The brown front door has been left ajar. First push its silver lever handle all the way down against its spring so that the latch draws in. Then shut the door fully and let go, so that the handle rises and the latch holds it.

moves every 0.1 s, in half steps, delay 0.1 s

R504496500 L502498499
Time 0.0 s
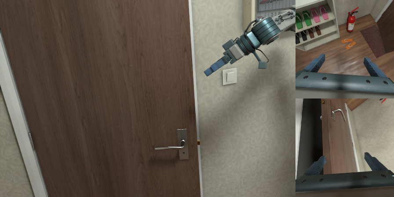C518 R551552477423556531459493409110e657519524 L542642277444582514531504595110e654632285

R504500500 L502500499
R504508500e499506498 L502510499e498512501
R504522500e499518498 L504522498e497526499
R504538498e501532497 L504538498e497542499
R504550498e497550499 L501550497e500550500
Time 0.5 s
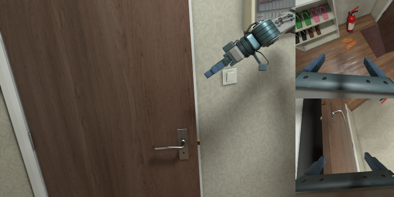C518 R551556477423556531459493409110e657523524 L542645277445582514531504595110e654636285

R504562498e495570503 L501562497e501554502
R504560500e496566502 L502562499e501554502
R504556500e498556501 L503556501e501554502
R504550500e499548498 L502550499e498552501
R506548499e499548498 L504550498e498552501
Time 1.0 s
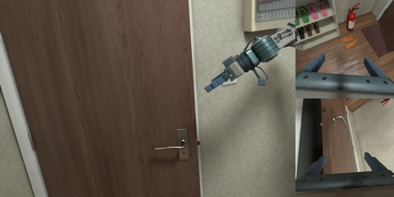C518 R551570477423556531459493409110e656537524 L542659277444582514531505595110e655647285

R505548497e499548498 L503552496e500552500
R504546498e499544498 L504550498e498552501
R504548500e499544498 L502548499e498550501
R503548501e499544498 L502548499e498550501
R504548500e499546498 L502548499e498550501
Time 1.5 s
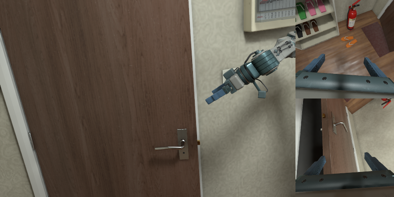C518 R551581477423556531459493409110e656548524 L542670277445582514531504595110e655658285

R504548500e499546498 L502548499e498550501
R504546500e499544498 L502548499e497550499
R504546498e499546498 L502548499e498550501
R504546498e499544498 L502548499e498550501
R504540500e503534496 L504542498e497548499
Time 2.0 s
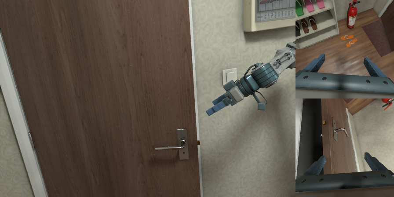C518 R551590477423556531459493409110e656559524 L542680277444582514531504595110e655669285

R504530500e504518494 L504530498e495542498
hold
hold
hold
hold
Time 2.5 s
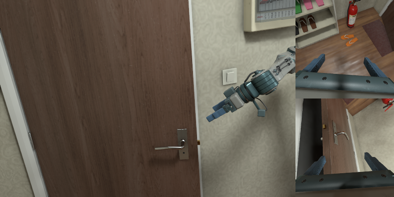C518 R551594477423556531459493409110e657562524 L542684277445582514531504595110e654675285

hold
R498502501493504503460
R495506503484508508460
R491514504475512512460
R487518506468516516500
R485518510469518515460e466670503
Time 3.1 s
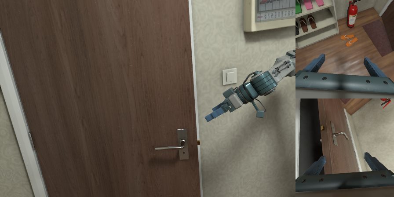C518 R549596477422556529455482412096e655576526 L542684277445582514531504595110e654675285

R487514504475518512461e454682487
R488510499480516510500e452660479
R489508496482514509500e458616474
R490508498482514509500e468582475
R491508500482516509500e475570481
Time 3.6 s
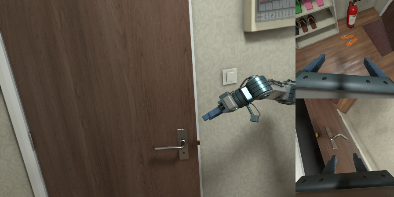C518 R545599478421555528447463423046e647604522 L542684277445582514531504595110e654675285

R492508502482516509500
R489510501480516510500
R479512502473526513500
R466516499462538518500
R454522496453552523500
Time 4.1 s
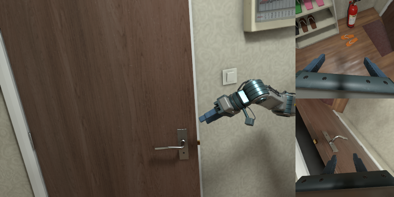C518 R542602478421553531441448439046e639620515 L542684277444582514531505595110e654675285

R445526491446564526500 L499500498
R443526488442572526500
R444526485442578526500
R447524483443582525500
R452524483444584527500
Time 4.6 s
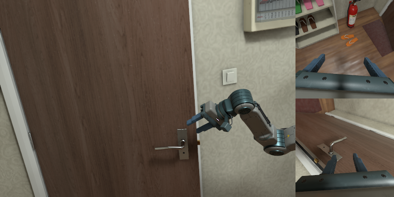C518 R530607477430555545437422497046e616646482 L542684277445582514531505595110e654675285

R453524485444584527500
R454526493443584530500
R457526503441580531500
R461528517442572532500
R468528525446564531500
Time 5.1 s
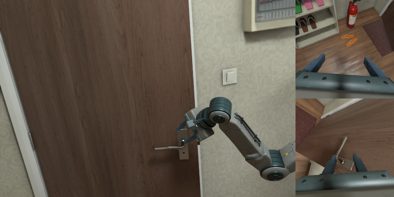C518 R519614476449565556472426561046e602646461 L542684277445582514531504595110e654675285

R475528530450552529500
R481526529456542524500
R485520525465532519500
R492514520474522515500
R496508511
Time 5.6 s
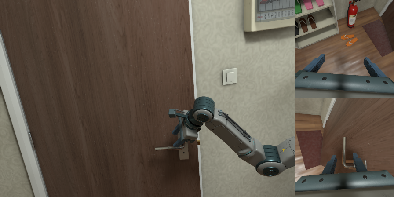C518 R514620482455574549509449585046e602642466 L542684277445582514531504595110e654675285

hold
hold
hold
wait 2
R504494498
R505492497
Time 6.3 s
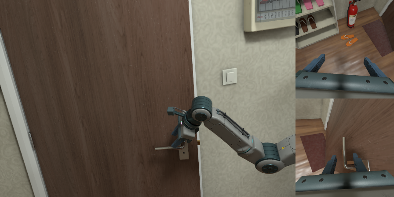C518 R513621483454575548513453587046e602642467 L542684277445582514531504595110e654675285

hold
hold
hold
hold
R486518513499502498500
R469542528500504496500
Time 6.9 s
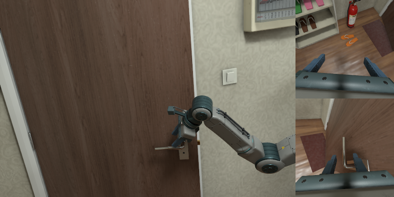C518 R512622484455576548513453587046e602642467 L542684277444582514531504595110e654675285

R455568544498506492500
R449580551497506490500
R457574548498504492500
R469560537499504494500
R484536521
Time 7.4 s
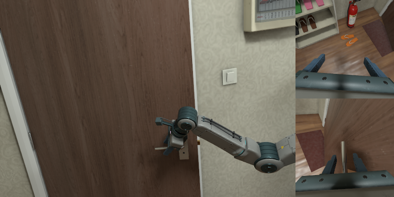C518 R503636493461579548514453587046e601641467 L542684277445582514531504595110e654675285

R495514509
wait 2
R502498499500500500460
R502498499500500500460
R502496499500500500460
hold
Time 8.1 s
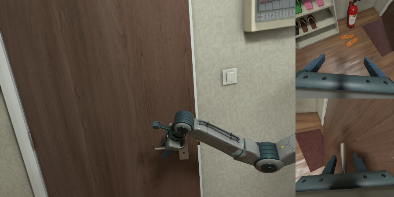C518 R502639494462579548514453587036e601641467 L542684277445582514531504595110e654675285

R504496498500500500464
hold
R504496498500498500500
R505504496498494492500
R506516495497490484500
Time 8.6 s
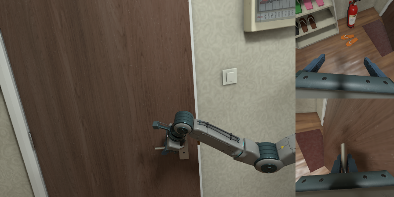C518 R502639494462579549515453587016e601641467 L542684277445582514531504595110e654675285

R510528493495484476500
R514534493492480470500
R520536490489478468500
R524536490486480467500
R529536490486480467500
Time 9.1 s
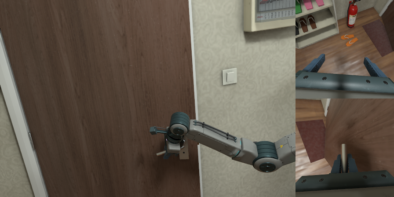C518 R504645493474587542498456590016e599639466 L542684277445582514531504595110e654675285

R531532490484482468500
R531526490484484472500
R528518489487486477500
R521510492
R514504493494492492500
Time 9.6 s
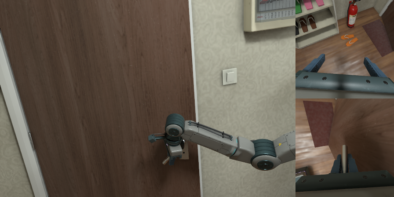C518 R509652492488594533483465592017e598637466 L542684277445582514531504595110e654675285

hold
hold
hold
R518506518494492496500
R524506544494488496500
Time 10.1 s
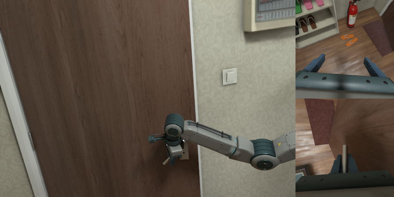C518 R509652492489594532481466592017e598637466 L542684277445582514531504595110e654675285

R529506584496482495500
R533506613496476495500
R531506632496474495500
R527506638494472496500
R521506639494472496500
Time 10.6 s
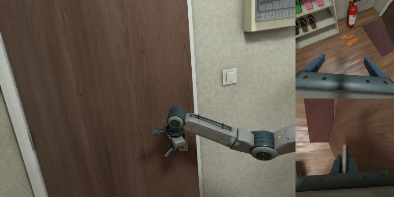C518 R512652515486594531468466589017e603632480 L542684277445582514531504595110e654675285

R517504636496472497500
R512504630496474497500
R508504623496476497500
R506504604496478497500
R505504584498482496500
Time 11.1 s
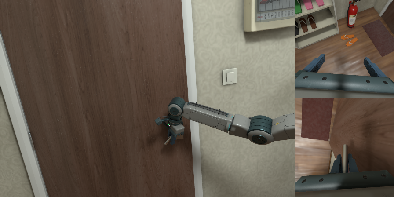C518 R513652542481594527455467583017e603619488 L542684277444582514531504595110e654675285

R506504559498486496500
R508504540498488496500
R509504522
hold
L503496501
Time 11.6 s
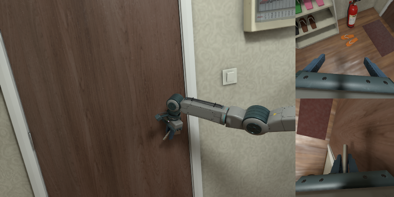C518 R512652550480594527450467580017e600611488 L542684276445582514531504595110e654675285

hold
hold
R500494504497500508500
R488484503499504521500
R479470502500508531500
R474458501500512536500
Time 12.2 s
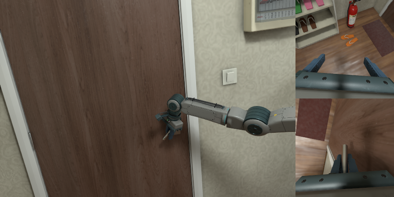C518 R511651550473592528455463581016e604616491 L542684277445582514531504595110e654675285

R475450503499516538500
R479446502498516537500
R483448502496514533500
R489454501496512529500
R494466501495508518500
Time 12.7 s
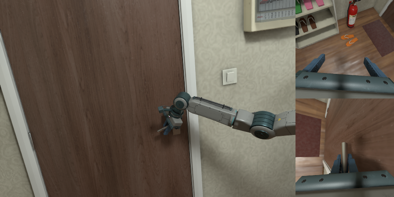C518 R506642550452582532477453585016e612622497 L542684277444582514531504595110e654675285

hold
R498484492
R500488487500502500500
R501488484
hold
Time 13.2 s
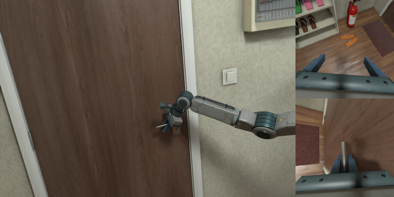C518 R505640549448579533483453587016e614623498 L542684277445582514531505595110e654675285

L503500496
hold
hold
R500488487500498500528
hold
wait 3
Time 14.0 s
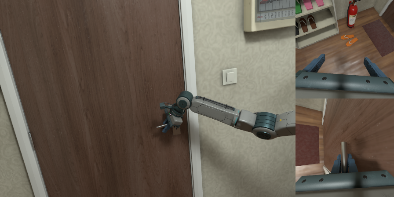C518 R505640549448579533483453587026e614623497 L542684277445582514531505595110e654675285

hold
R504496503 L501496502
R505498506
R511486499 L501496502
R521468483 L504498498
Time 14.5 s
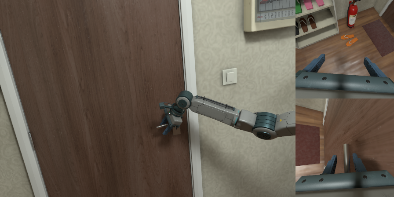C518 R505639548449579533483453587044e614623498 L542684277445582514531505595110e654675285

R534448466
R551436449
R559436434
R564442420 L502496499
R561454410
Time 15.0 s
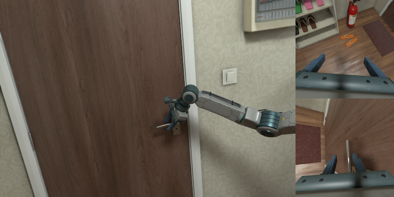C518 R513629539448579533483453586044e623624505 L542684277445582514531504595110e654675285

R558466401
R551478404
R545486414
R531492436
R520494464
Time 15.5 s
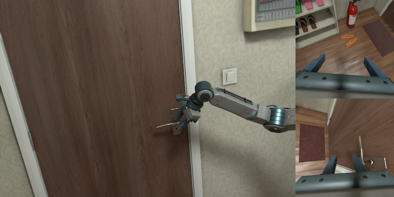C518 R524623520448579533483453586044e632624510 L542684277445582514531504595110e654675285

hold
hold
L502498499
hold
hold
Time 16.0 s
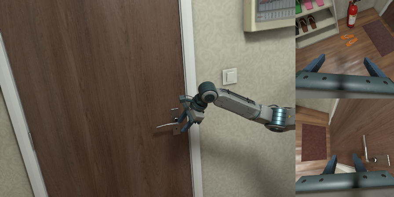C518 R525623517449579533483453587044e632624510 L542684277445582514531504595110e654675285

hold
hold
hold
hold
hold
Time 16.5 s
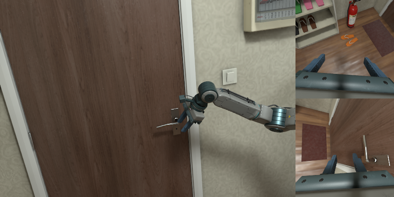C518 R525623517449579533483453587044e632624510 L542684277445582514531504595110e654675285

done
